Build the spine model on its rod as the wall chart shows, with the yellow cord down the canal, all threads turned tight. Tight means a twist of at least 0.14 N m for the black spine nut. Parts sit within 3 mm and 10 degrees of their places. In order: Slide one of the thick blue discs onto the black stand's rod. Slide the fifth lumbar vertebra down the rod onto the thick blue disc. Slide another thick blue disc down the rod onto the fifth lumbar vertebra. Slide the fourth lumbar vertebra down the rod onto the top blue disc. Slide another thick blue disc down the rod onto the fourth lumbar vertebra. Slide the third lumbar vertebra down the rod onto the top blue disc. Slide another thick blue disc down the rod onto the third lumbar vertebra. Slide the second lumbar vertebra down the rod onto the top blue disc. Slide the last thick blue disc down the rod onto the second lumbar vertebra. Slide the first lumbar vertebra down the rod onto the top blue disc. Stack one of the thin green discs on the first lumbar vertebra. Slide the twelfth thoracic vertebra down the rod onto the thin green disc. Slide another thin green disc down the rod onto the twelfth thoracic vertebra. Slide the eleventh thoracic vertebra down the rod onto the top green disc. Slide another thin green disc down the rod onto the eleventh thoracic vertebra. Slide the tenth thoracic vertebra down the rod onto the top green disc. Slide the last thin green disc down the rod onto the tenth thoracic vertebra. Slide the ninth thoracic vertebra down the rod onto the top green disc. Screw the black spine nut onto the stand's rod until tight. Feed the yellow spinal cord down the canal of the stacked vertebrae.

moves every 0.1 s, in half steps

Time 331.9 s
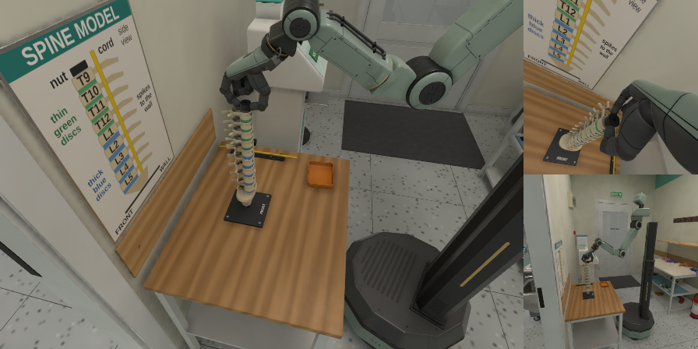C545 R488602412500600500408500539015t521533628i524579631m508554576r487551567e594583409

R500500503499422501500
R500502503497424500500t500500501m500499503r500499502
R499502501499424499500
R497500500499424499500t500501501r500499502
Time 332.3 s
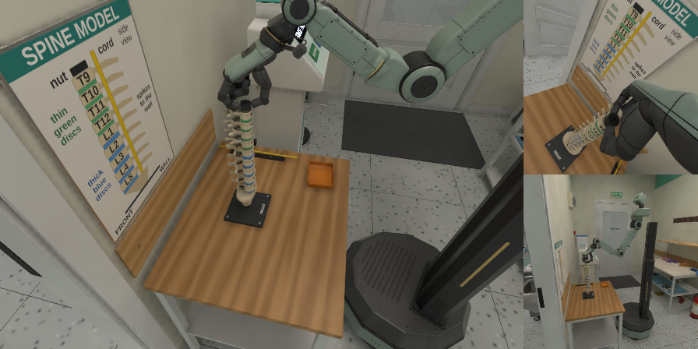C545 R488602412500600501402500481014t521533629i524579631m508553578r487550569e594584416

R497500500497422500500t500501500
R497500500497422500500m500499504r500499504
R499500501497422500500t501500500r500499504
R499500501499420499500
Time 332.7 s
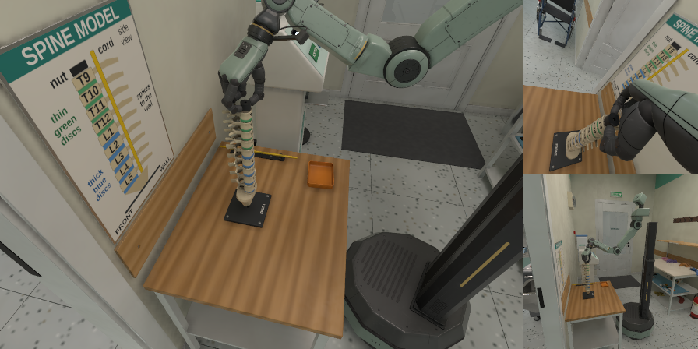C545 R487602412499600500430500429013t522533629i524579631m508552582r487549573e586577423

R499500499499422499500
R499498499499424499500r500500501
R499498499499432499500t500502500i499498500m500500507r500499507
R500498500499460499500t500505500i500495500
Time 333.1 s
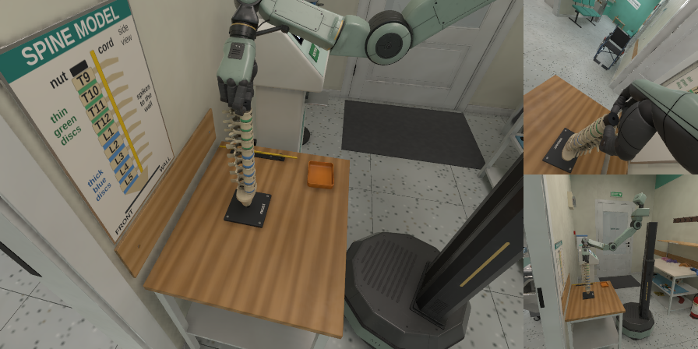C545 R487602412500600500476500403012t522534629i523578631m508552586r487548577e573564428

R501498499499490499500r500500505
R503498500499504499500t500501499i500498499
R503500500500510500500t501505497i501495497m500500498r500501498
R501500501501534499500t502509496i502491495m500500496r500500496
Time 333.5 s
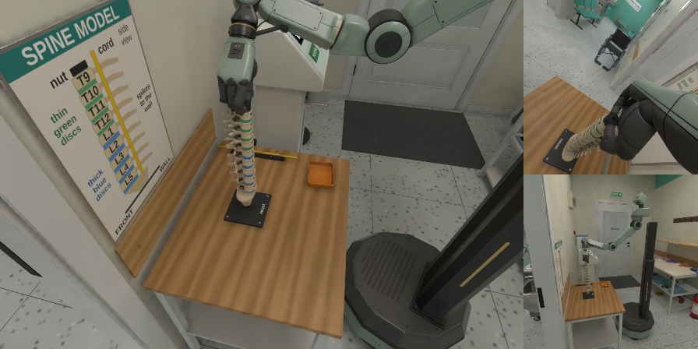C545 R487602412500600500470500404010t522536628i523576630m508552588r487549579e572564428

R501500501500560500500t502510496i502490495
R503498500500572500500t502511496i502489495m500500496r500500496
R503498500500576500500t501511496m500500496r500500497
R503498500501580501500m500500496r500500497
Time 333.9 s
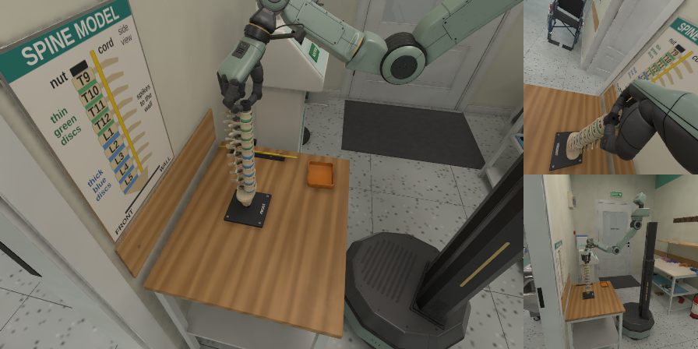C545 R487602413501600499424500435009t522536628i524576630m508552583r487549574e584576424

R503498500501580501500m500500496r500501497
R501498499500576500500
R501498499500574500500m500500496r500501497
R501498499501574501500
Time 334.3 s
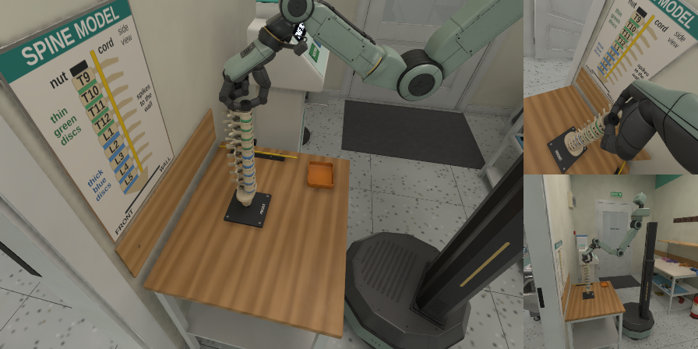C545 R488602413500600498401500489009t522536628i524576630m508552578r487550571e593583418

R501498499503576500500m500501497r500501497
R500498497503576500500
R500498497503574500500
R500498497501574499500m500501499r500501499
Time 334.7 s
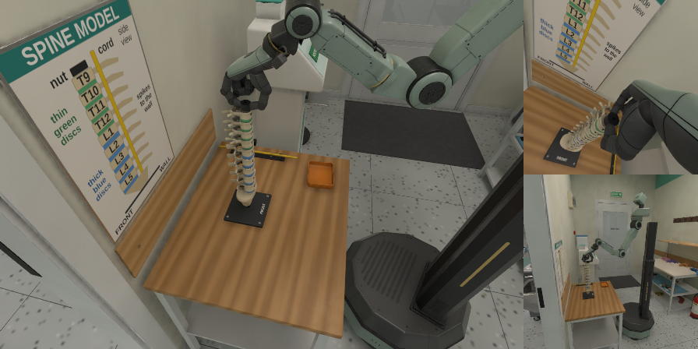C545 R488602413499600499411500545009t522536628i524576630m508553576r487551568e595584410

R500498497501576499500
R500498497501578499500
R499498496501580499500
R499498496501580499500
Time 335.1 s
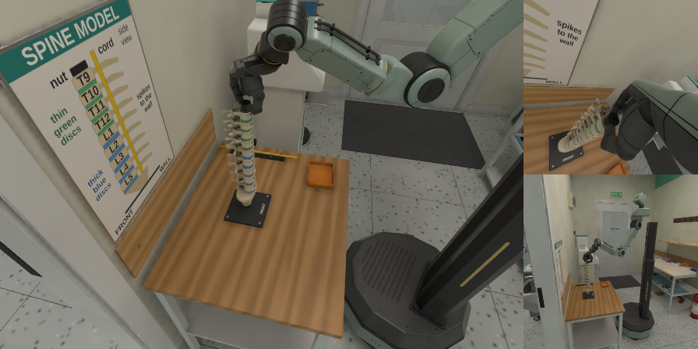C545 R489602412499600499453500588010t521536628i524576630m508554576r487552568e587579403

R497498497501570499500
R499498499501540499500
hold
hold
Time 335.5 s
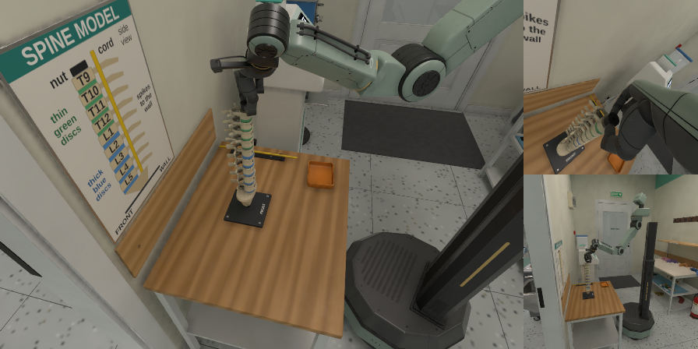C545 R489602412499600500477499597010t521536628i524576630m508554576r487552568e581573399

R497498500500502497500t503509497i502491496
R497498500500498497500t501504498i500496498
R497498500500468500500t499500500i499500500
R496498501500436500500t500499500i500501500
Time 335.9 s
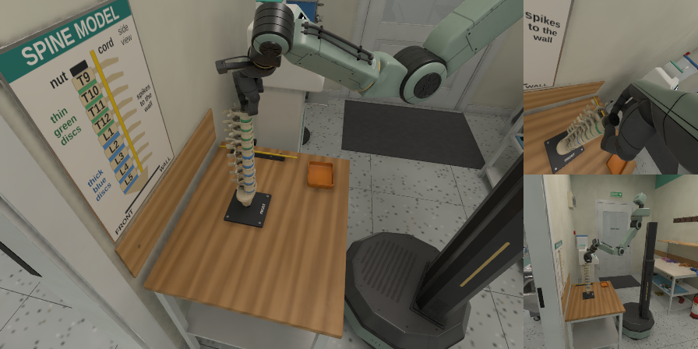C545 R488602412499600500461499592011t521536629i523577631m508554576r487552568e583574400

R499498501500422500500t500499500i500501500
R500500503500420500500t500499500
R500502503500420500500t500498499i500501499
R500502503499422499500
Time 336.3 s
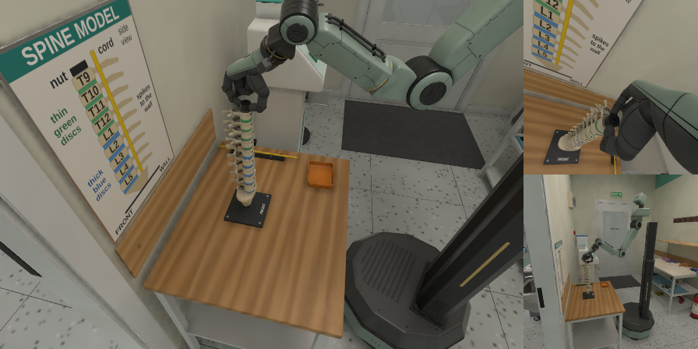C545 R488602412500600501415499553014t522533629i523579630m508554576r487552568e592582407

R500502503497422500500
R497500503499422501500
R499502501499424501500t500501500i500501500m500499506r500498505
R499500501497424500500m500499507r500497507
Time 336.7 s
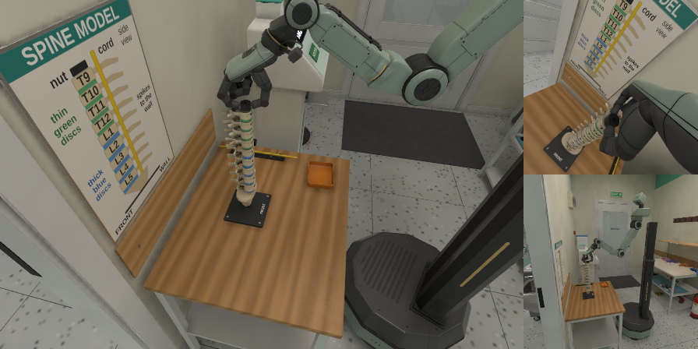C545 R488602412499600500400499496014t522533628i523579630m508553579r487550570e595584414

R499500501499424499500m500500507r500498507
R499502501499424499500m500499505
R497502500499422499500
R497500500499422499500
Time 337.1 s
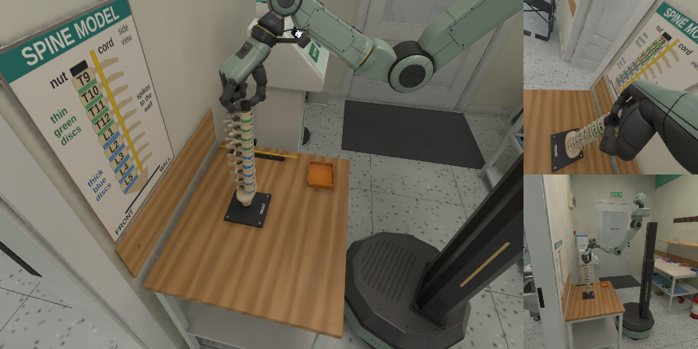C545 R487602412499600501420500440013t522534628i523580630m508552585r487549575e588580422

R499500499497420497500
R499500499497422497500
R500500500499424499500t500500501
R499500499499430499500i500499500m500500505r500499504
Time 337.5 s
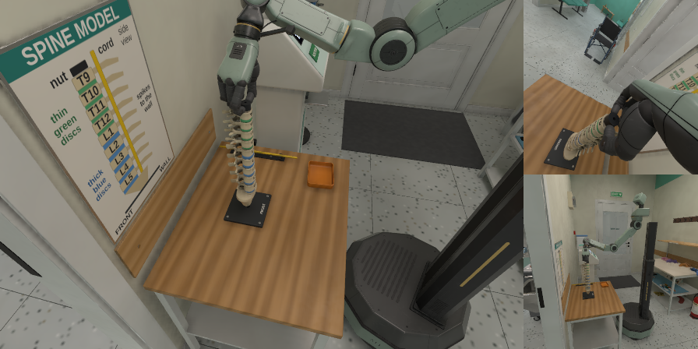C545 R487602412500600500467500406013t522533629i523580630m508552585r487549575e576568427

R499498499499460499500i500495500
R501498499499490499500
R504498499499504499500i500496500m500501501
R504498502500510500500t501505498i501497499m500501499
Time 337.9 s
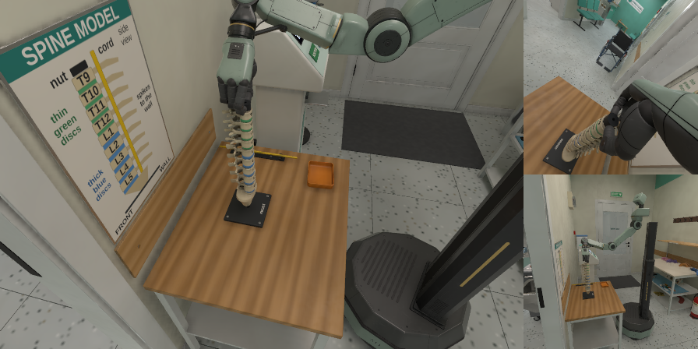C545 R487602412500600499475499403012t522533629i523576631m508552590r487548579e572563428

R501500501500534500500t502512495i502491495m500500496r500501497
R500502503500560500500t502518492i503486492r500500496
R503500503500572500500m500500496
R504498502500578500500t501517493i502485492m500500496r500500497
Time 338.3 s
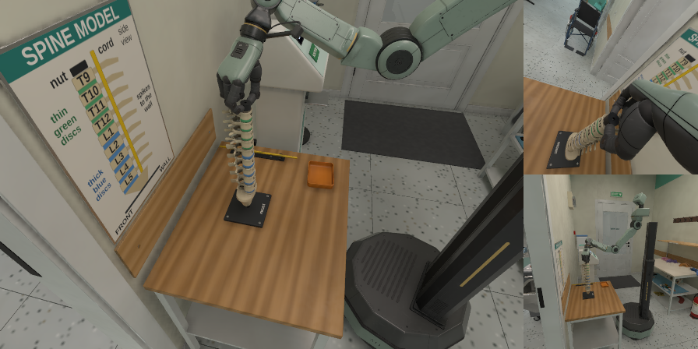C545 R487602412500600499435500424009t522536628i524576630m508552585r487548576e581573426

R503500500500580500500m500500496r500500497
R503500500500578500500t502516493i503484492m500500496r500500497
R503500500501576501500t502515494i503485493m500500496r500501497
R501500499503576500500t502514494i503486493m500500496r500501497
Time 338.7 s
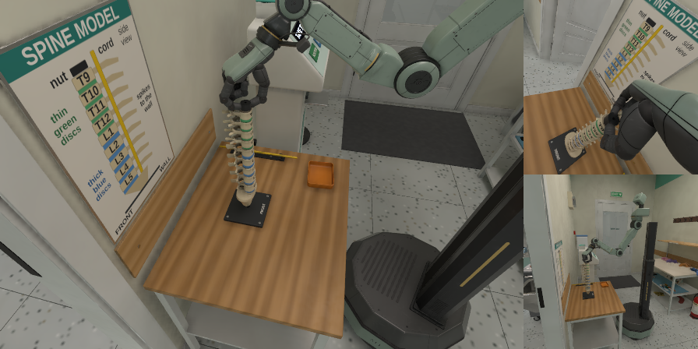C545 R488602413499600499403499475009t522537628i524576630m508552580r487549572e592582419

R501500499501576499500m500500496r500501497
R501500499500574500500t501513494m500501497r500501497
R501500499501574499500m500501498
R500500497501574499500t501513495m500501499r500501498
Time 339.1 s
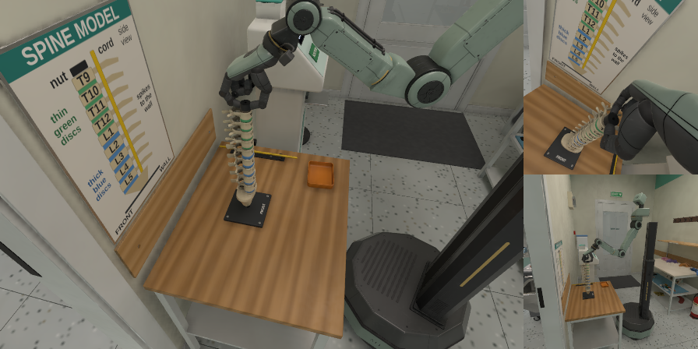C545 R488602413499600499405500532009t522537628i524576630m508553576r487550568e595585412

R500500497501576499500t501512495i501487494m500501499r500502499
R500500497501576499500
R500500497503576497500i502487494
R500500497503578497500
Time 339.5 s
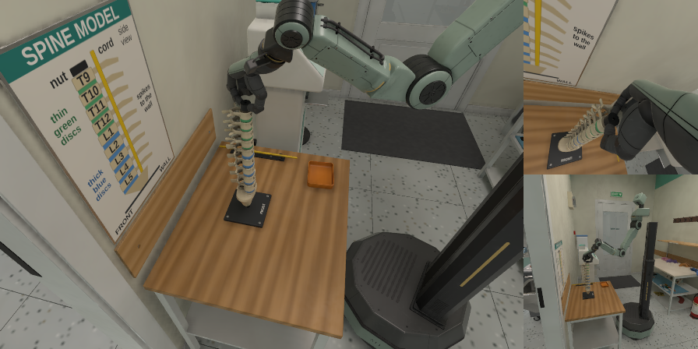C545 R489602412499600500440499580010t522536628i523576630m508554576r487552568e590581404

R500500497500582497500
R499500499500572497500
R499500499501540499500
hold
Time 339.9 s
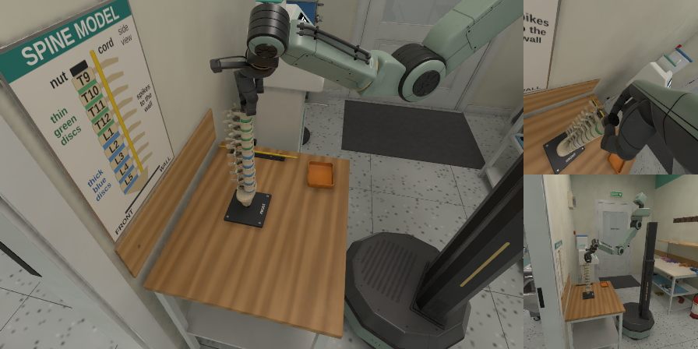C545 R489602412498600501477499597010t521536628i524576630m508554576r487552568e581573399

hold
R500500500500500497500t502510496i502489495
R499500499499498499500t501505499i501495498
R497500500499468499500t499500500i499500500
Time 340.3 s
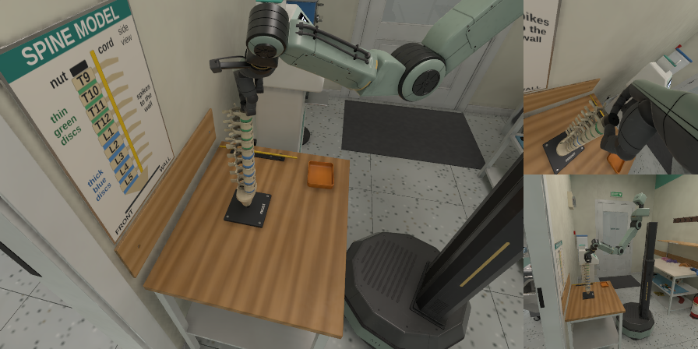C545 R488602412499600501473499596010t522536629i524576631m508554576r487552568e581572399

R499500501499434499500t500499500i500501500
R500500503500420500500
R498500504500420500500t500499500i500501500
R500502503500420500500t499498500i500501500
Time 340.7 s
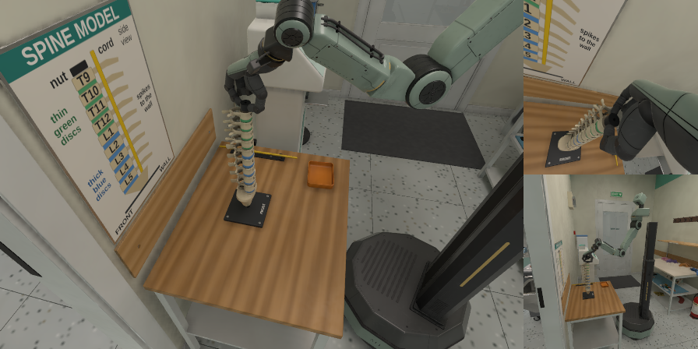C545 R488602412500600500424500565013t522534629i523578631m508554576r487552568e590581405

R500502503499422501500i500501499
R497500503499424501500t499499499
R497500503499424501500t500499499
R499502501499424499500
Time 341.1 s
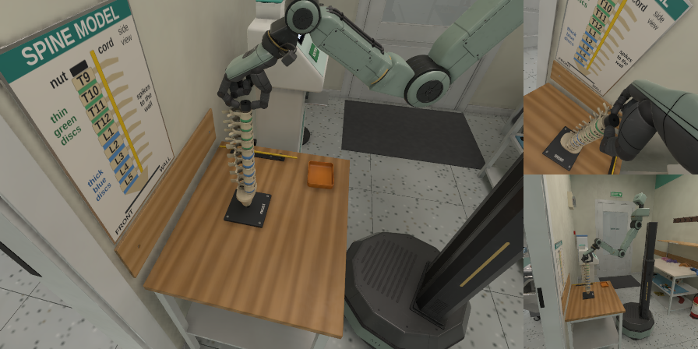C545 R488602412500600501401500511015t521533628i523579630m508554576r487552568e595584412

R499500501499424499500t500501500
R499500501497424500500m500499506r500498505
R499500501497424500500t501501501
R497498500497424500500r500498505
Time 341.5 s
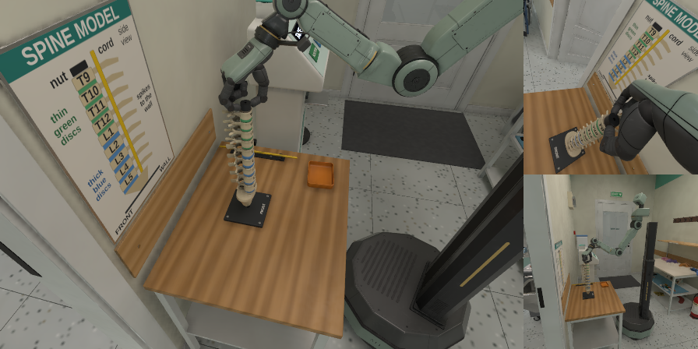C545 R487602412500600500411500454014t522533629i523579630m508553581r487550572e591581420

R497500500497422500500
R500500500499422499500
R500500500499424499500
R499500499499426499500
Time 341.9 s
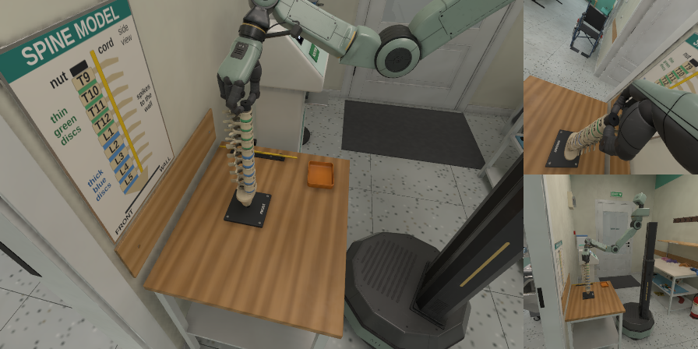C545 R487602412500600500452500412014t522533629i523579630m508553582r487550573e580572426

R499498499499434499500i500499501m500499508r500499506
R500498500499464499500i500496501
Ri500495500
R503498500500502500500t500505498i500497498m500500501
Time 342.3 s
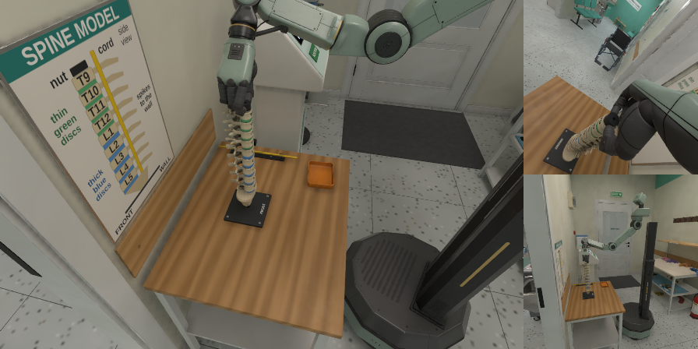C545 R487602412500600500474500404012t522533629i523577631m508552589r487549579e572564428

R501498501500512500500t501512495i502491495m500500497r500500498
R501498501500538500500t502517493i503486492m500500496r500500496
R501498501500564500500t502517493i503485492m500500496
R501498501500574500500i503484492m500500496r500500497
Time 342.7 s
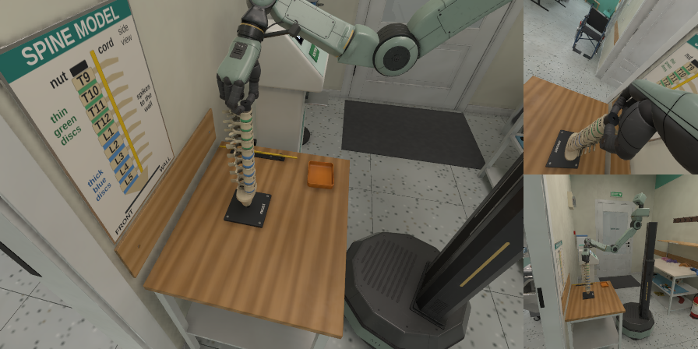C545 R487602412500600499442500419009t523537628i524576630m508552585r487549575e579571426

R503498500500578500500m500500496r500500497
R503498500500580500500m500500496r500500497
R501500499501578501500m500500496r500501497
R501500499503576500500t501514494i502485493m500500496r500501497
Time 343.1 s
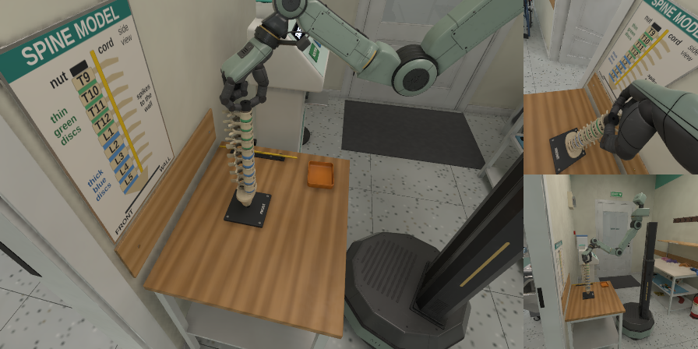C545 R488602413500600499406499467008t523537628i524576631m508552580r487549572e591581420

R501498499501576499500i502486493m500500496r500501497
R501500499501574499500t501513494m500501497r500501497
R501500499503574500500i502487493
R501500499503576500500t501512495i502487494m500502499r500501498
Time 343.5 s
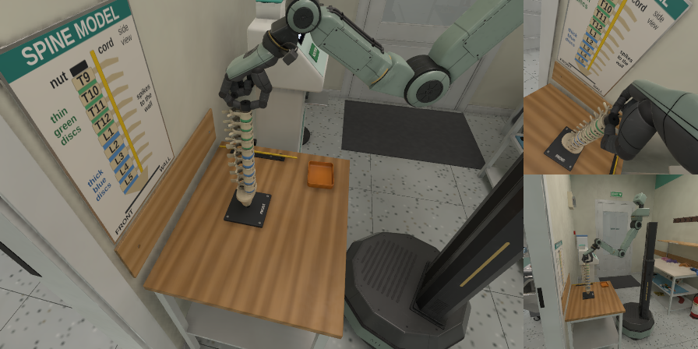C545 R488602413499600499403499524009t521537628i523576631m508553576r487550569e595585413

R501500499501576499500t502512495i502488494r500502499
R501500499501578499500
R501500499501580499500
R501500499500580497500
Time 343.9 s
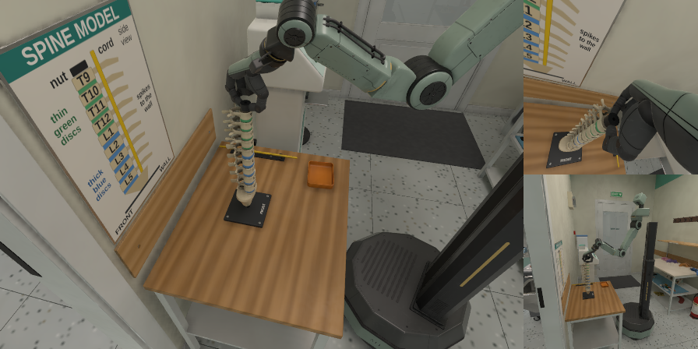C545 R489602413498600499434500575010t518536628i524576630m508554576r487552568e591582405

R500500497502582496500
R496500496503580497500
R494498494503556497500t508513495i502491496
R493498496501524499500
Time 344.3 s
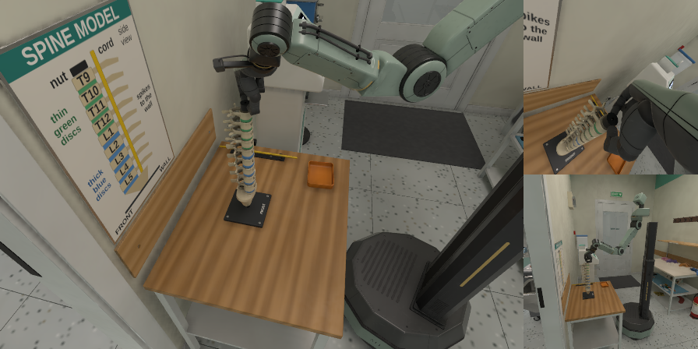C545 R489602413498600500476499597009t518536629i524575630m508554576r487552568e582573400

Rt509512495
R494500497500500497500
R494500497i501491496
Rt507511495i501492496
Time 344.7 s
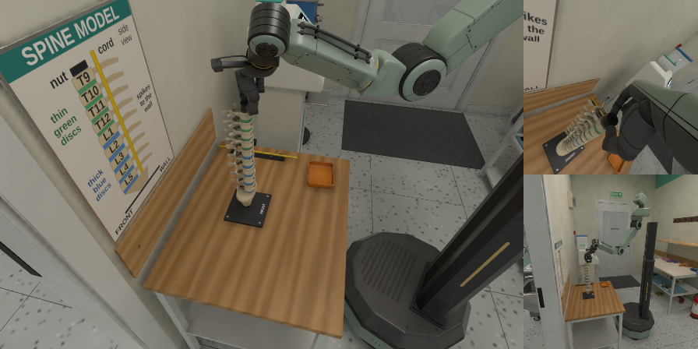C545 R489602412499600500477499597010t519536629i524575630m508554576r487552568e581573399

Rt503505498i500496498
R494500497500502497500t500499500i501500500
R494500497500478497500i501500500
R496500498499442499500t500499500i500501500
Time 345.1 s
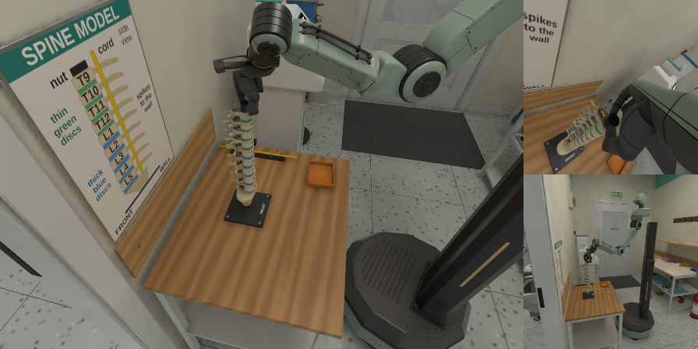C545 R488602412499600500464500593011t518535629i525577630m508554576r487552568e582573400

R500502503499422499500t500499500
R501500504500418500500t500498500i499501500
R500500503500420500500
R499502501500422500500t499499499i500501499
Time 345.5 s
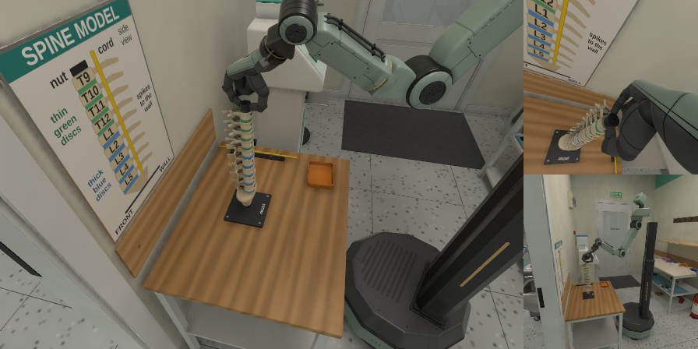C545 R488602412500600500417500555014t519533629i524578630m508554576r487552568e592582406

R499502501499422501500
R499502501499422501500t501500500i500501500m500499504r500498504
R499500501500440500500t504503501i500497501m500498514r500496512
R501500501497474500500i500496501
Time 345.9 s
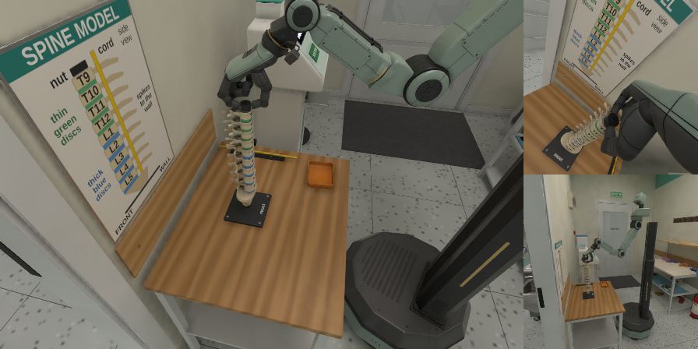C545 R488602413499600501400499510013t520533629i524578631m508552584r487549575e595584413

R500500500497496500500t503500500i500496500
R500502500500504500500t501505497i500496497m500500501r500500501
R501502499500518500500t502512494i502490494m500500496r500500497
R501502499500546500500t502518492i503485492
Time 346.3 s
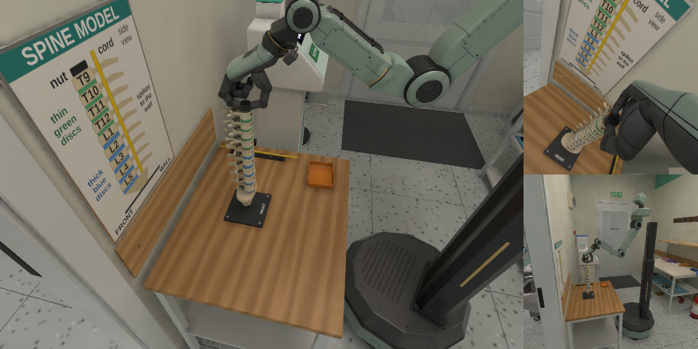C545 R488602413499600500402500521010t521535628i524576629m508552587r487548578e595585413

R501498499500568500500m500500496r500500496
R501498499500576500500t503517494m500500496r500500497
R501500499501578499500i502485493m500500496r500500497
R502500496501578499500m500500496r500500497
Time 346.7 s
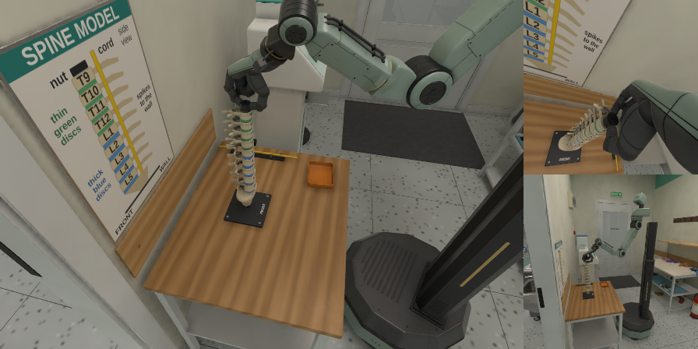C545 R489602413499600499429500571008t517536628i524575629m508552582r487548574e592582406

R499500496501580499500t507516493m500500496r500501497
R496500493501582499500i502487494m500500496r500501497
R495500491501568499500t509514494i502490496m500500496r500501497
R492500491501536499500t510512494i502491496m500501497r500501497
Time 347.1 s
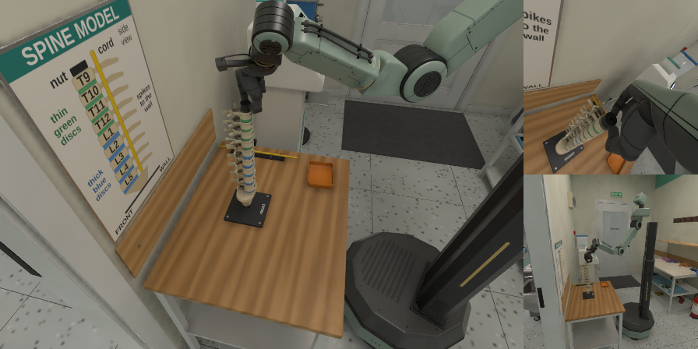C545 R490602413499600500475500597006t514538628i524574629m508552577r487549570e582574400

R490500493503512500500t511511495i501492497
Rt511509496i501493497m500501499r500501498
Rt511508497i500494498r500502499
Rt507504498i501496498r500501500
Rt500501500i500499500r500499501
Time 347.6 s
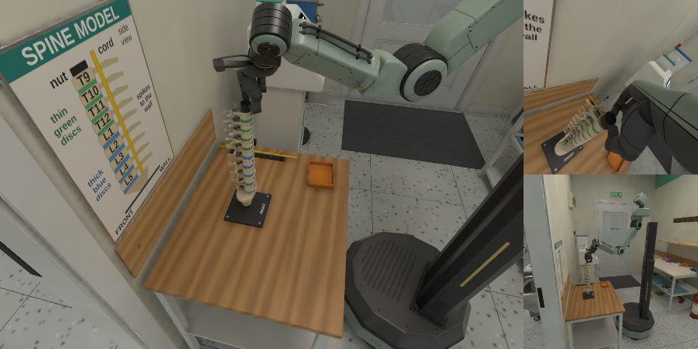C545 R490602413499600501477499597007t515538628i524574629m508554576r487551568e581573399

Rt499499500i500501500
Rt500499500
Rt501498500
Rt502498500i500500499
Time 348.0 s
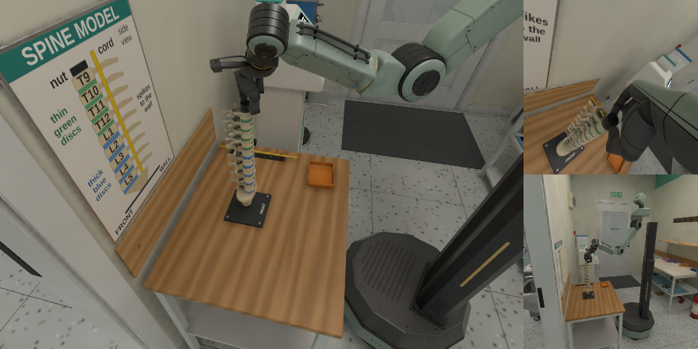C545 R489602412499600501477499597010t513536628i524577630m508554576r487550569e581572399

Rt501497500i500501499
Rt501497500
R500492500i500501499
R500472500t501500500
